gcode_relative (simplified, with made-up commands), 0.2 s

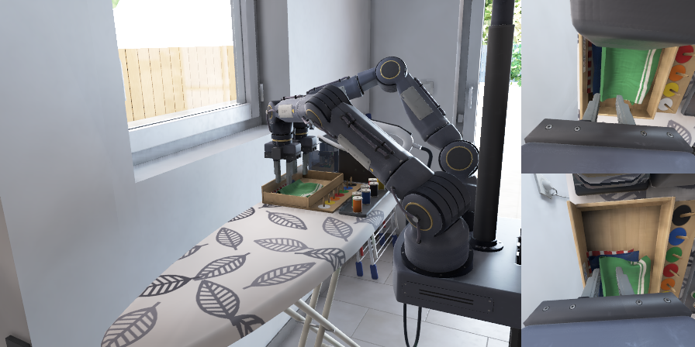R 570 -189 990, 0 0 -100, -100 -1 0, 28. L 570 -62 992, 0 0 -100, -100 0 0, 28. Base. Camera -85 1187 1399, 49 -83 -26, -87 -50 -5

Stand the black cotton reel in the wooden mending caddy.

T1 G91 G1 X-0.6 Y0.1 Z0.2
